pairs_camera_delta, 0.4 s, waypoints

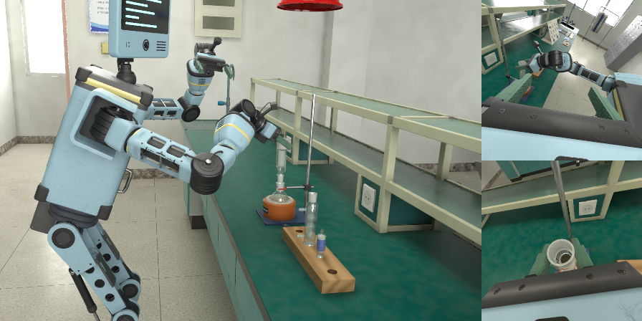R 160 -58 1590, 74 51 43, 36 25 -90, 40. L -96 -337 1694, 29 58 -76, -91 -9 -41, 110. Base. Camera 592, 3 -97 -24

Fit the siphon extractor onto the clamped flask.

R: position x=+0 y=+10 z=+2 grip=-9 | L: position x=+0 y=+0 z=+0 | base forward=+0 left=+0 turn_left=+0.0
